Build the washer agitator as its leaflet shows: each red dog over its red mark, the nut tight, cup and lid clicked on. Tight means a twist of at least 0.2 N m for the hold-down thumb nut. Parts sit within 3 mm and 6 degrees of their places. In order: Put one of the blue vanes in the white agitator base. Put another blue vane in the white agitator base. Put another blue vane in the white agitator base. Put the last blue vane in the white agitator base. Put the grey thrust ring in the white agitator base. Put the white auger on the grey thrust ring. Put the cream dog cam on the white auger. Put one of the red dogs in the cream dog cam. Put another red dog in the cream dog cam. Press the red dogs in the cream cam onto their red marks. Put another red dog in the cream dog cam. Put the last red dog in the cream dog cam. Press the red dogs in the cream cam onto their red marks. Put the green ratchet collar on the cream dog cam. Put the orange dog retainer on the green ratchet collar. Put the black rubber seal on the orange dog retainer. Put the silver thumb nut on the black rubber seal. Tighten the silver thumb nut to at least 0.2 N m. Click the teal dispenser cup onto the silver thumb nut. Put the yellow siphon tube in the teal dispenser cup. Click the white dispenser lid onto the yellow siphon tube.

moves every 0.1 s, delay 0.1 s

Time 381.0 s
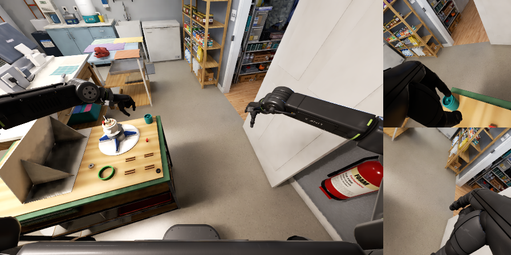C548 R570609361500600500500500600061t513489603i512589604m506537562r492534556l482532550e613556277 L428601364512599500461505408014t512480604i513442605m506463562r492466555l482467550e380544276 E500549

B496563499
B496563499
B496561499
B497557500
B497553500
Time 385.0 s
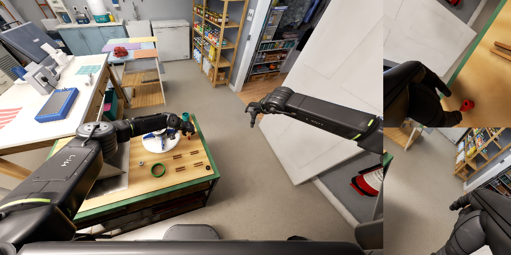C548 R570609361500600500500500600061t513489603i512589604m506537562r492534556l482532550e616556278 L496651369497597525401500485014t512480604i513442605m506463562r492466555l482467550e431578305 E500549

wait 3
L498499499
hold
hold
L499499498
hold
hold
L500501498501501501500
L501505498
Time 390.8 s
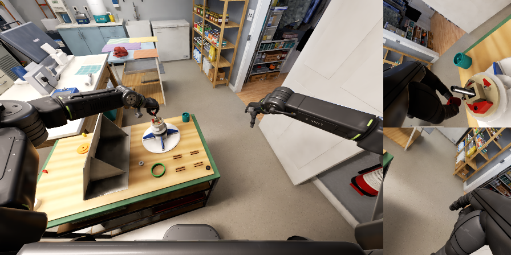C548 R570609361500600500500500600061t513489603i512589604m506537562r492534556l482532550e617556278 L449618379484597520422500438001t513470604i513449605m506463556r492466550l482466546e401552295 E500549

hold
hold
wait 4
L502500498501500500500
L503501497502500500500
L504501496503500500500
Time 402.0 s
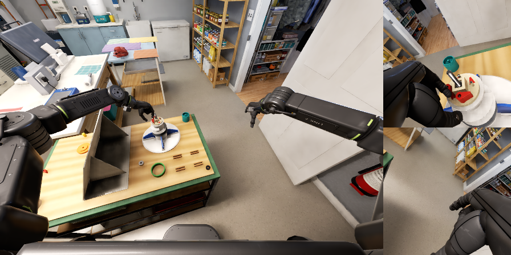C548 R570609361500600500500500600061t513489603i512589604m506537562r492534556l482532550e617556278 L443620373513598488430501428015t513481604i512442605m505464562r492467555l482467550e399559294 E500549

L500499495
L501499493
L501500494
L500501495
L500502497
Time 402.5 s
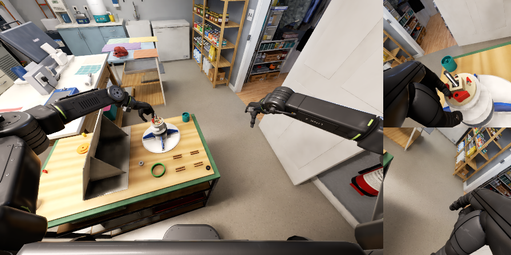C548 R570609361500600500500500600061t513489603i512589604m506537562r492534556l482532550e617556278 L444620371512598487430500429016t513481604i512440605m505464562r492467555l482467550e398558293 E500549

L500503498
Li501501500
L500503499500500500500
hold
Li500501500
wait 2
L500500498
L500497498500501500500i500501501
L504495502502506500500
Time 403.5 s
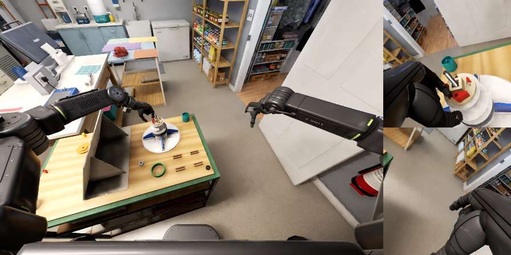C548 R570609361500600500500500600061t513489603i512589604m506537562r492534556l482532550e617556278 L444620371513598488430500429016t513481604i512441605m505464562r492467555l482467550e398558293 E500549

L508494507504512500500i500502500
L513494509507517499500i500501499
L516495509508520499500
L517498507509521498500i500499500
L516501504508520498500
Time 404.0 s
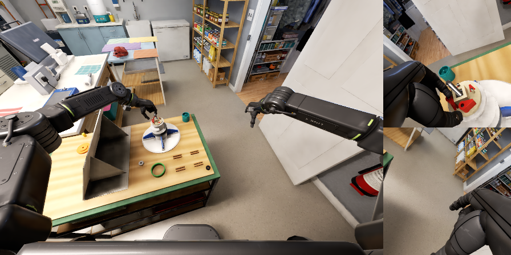C548 R570609361500600500500500600061t513489603i512589604m506537562r492534556l482532550e617556278 L448618375511599493416506446015t513481604i513442605m505464562r492467555l482467550e404561297 E500549

L512503502506515499500
L508504500504510499500
hold
L501501499501502500500
hold
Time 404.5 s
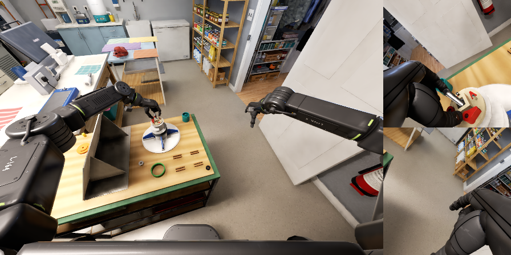C548 R570609361500600500500500600061t513489603i512589604m506537562r492534556l482532550e617556278 L452619376512599497409510459015t513481604i513441605m505464562r492467555l482467550e408564299 E500549

hold
Lt499499500
hold
hold
hold
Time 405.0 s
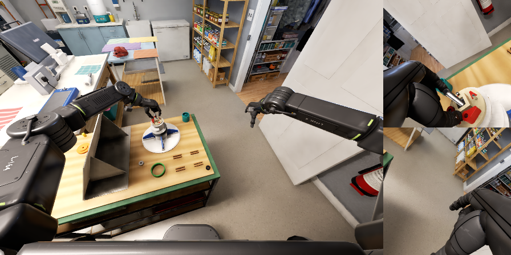C548 R570609361500600500500500600061t513489603i512589604m506537562r492534556l482532550e617556278 L452619376512599497409510459015t512480604i513441605m505464562r492467555l482467550e408564299 E500549

hold
L500501498
L500502499
L500503499501500499500
L500503500
L499504500
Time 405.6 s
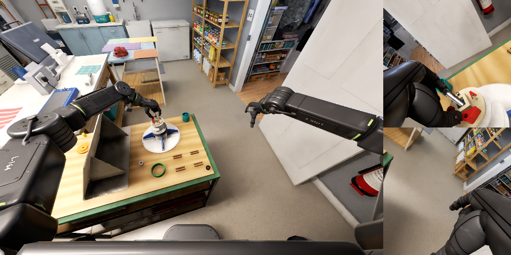C548 R570608361500600500500500600061t513489603i512589604m506537562r492534556l482532550e617556278 L452619376512599498409510459015t512480604i513441605m505464562r492467555l482467550e408564299 E500549

L499504501t500500501
L499504502
hold
hold
hold
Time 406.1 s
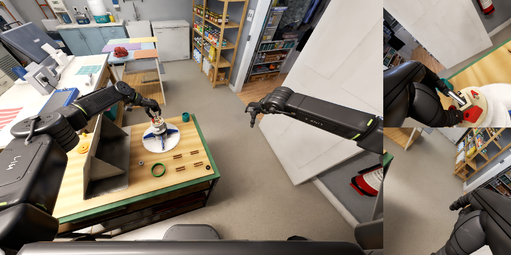C548 R570609361500600500500500600061t513489603i512589604m506537562r492534556l482532550e616556278 L451619377512599498409510459015t514480605i513441605m505464562r492467555l482467550e409565300 E500549

Lt497500500
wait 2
L499502499
L499501499t496500499
L499499499
L499498499
hold
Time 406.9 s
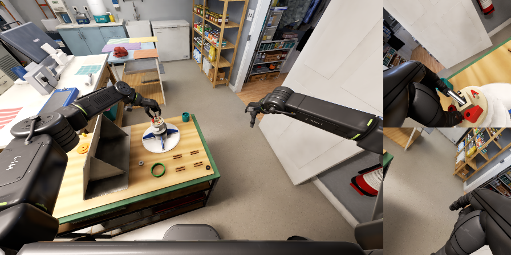C548 R570609361500600500500500600061t513489603i512589604m506537562r492534556l482532550e617556278 L451619377512599498409510459015t511480604i513441605m505464562r492467555l482467550e409564299 E500549

Lt501500500
hold
Lt502500500
hold
hold
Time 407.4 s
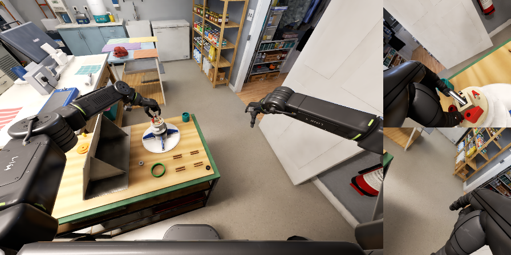C548 R570608361500600500500500600061t513489603i512589604m506537562r492534556l482532550e617556278 L451619377513599498409511459015t512480604i513441605m505464562r492467555l482467550e408564299 E500549

L501499497
hold
L501500497
Le503497502
L500502498
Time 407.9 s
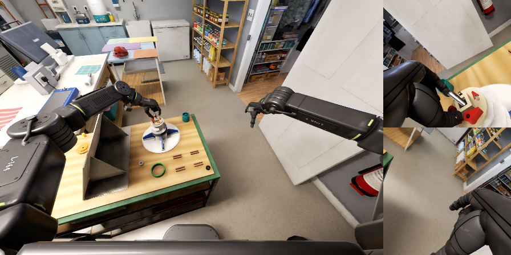C548 R570608361500600500500500600061t513489603i512589604m506537562r492534556l482532550e617556278 L452619376513599498409511459015t513480604i513441605m505464562r492467555l482467550e408564299 E500549

L500501499
L500501499
L499500500
L499500501
L499499501
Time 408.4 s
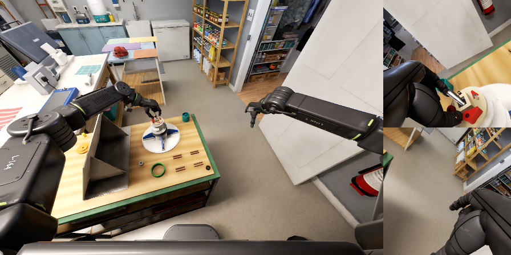C548 R570608361500600500500500600061t513489603i512589604m506537562r492534556l482532550e617556277 L451619377513599498409511459015t513480604i513441605m505464562r492467555l482467550e409564299 E500549

hold
hold
hold
hold
hold
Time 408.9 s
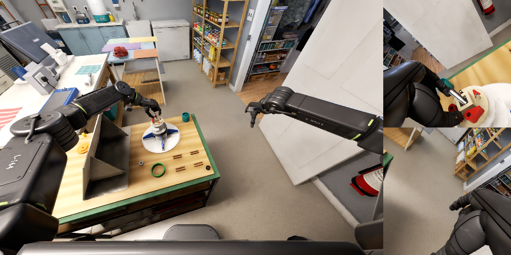C548 R570608361500600500500500600061t513489603i512589604m506537562r492534556l482532550e617556278 L451619377513599498409511459015t513480604i513441605m505464562r492467555l482467550e409564300 E500549

L499500499
hold
L499500500
L499499500
L499499500
hold
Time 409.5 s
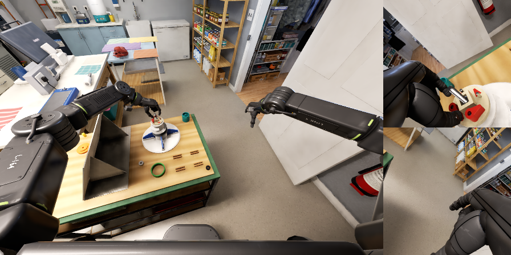C548 R570608361500600500500500600061t513489603i512589604m506537562r492534556l482532550e617556278 L451619378513599498409511459015t513480604i513441605m505464562r492467555l482467550e410564300 E500549

hold
hold
hold
L499499499
L499499500
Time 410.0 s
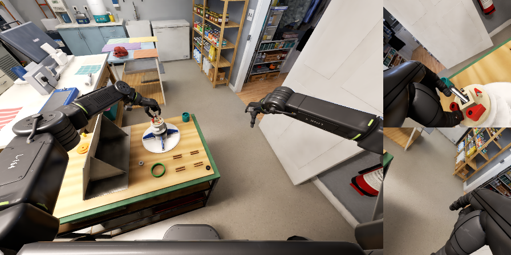C548 R570608361500600500500500600061t513489603i512589604m506537562r492534556l482532550e617556278 L451619378513599498409511459015t513480604i513441605m505464562r492467555l482467550e410564300 E500549

hold
L500500500
hold
hold
hold
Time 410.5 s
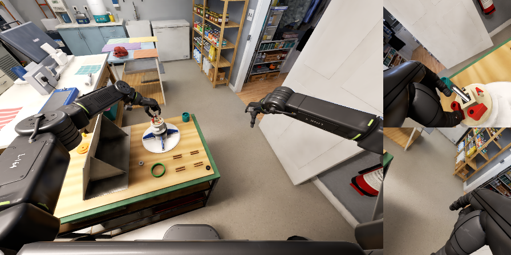C548 R570608361500600500500500600061t513489603i512589604m506537562r492534556l482532550e617556278 L451619379513599498409511459015t513480604i513441605m505464562r492467555l482467550e411564301 E500549

hold
Lt500500501
L500498498
L500497498
L499495498
L499491499
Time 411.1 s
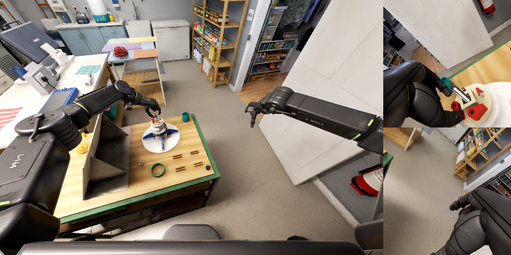C548 R570609361500600500500500600061t513489603i512589604m506537562r492534556l482532550e617556277 L451619378512599498409511459015t513480605i513441605m505464562r492467555l482467550e411564300 E500549

L499483500
L499474502
L499474503
L499482502
hold
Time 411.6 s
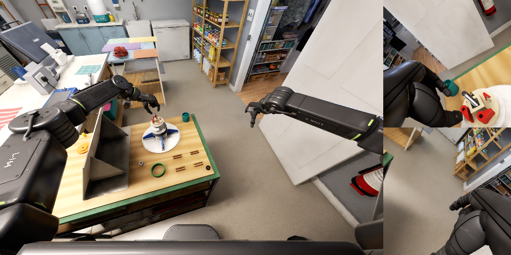C548 R570608361500600500500500600061t513489603i512589604m506537562r492534556l482532550e617556278 L450612380513599498409511459015t513480605i513441605m505464562r492467555l482467550e411560301 E500549

L500496499
hold
hold
hold
hold
L500481498t500497499i500501500
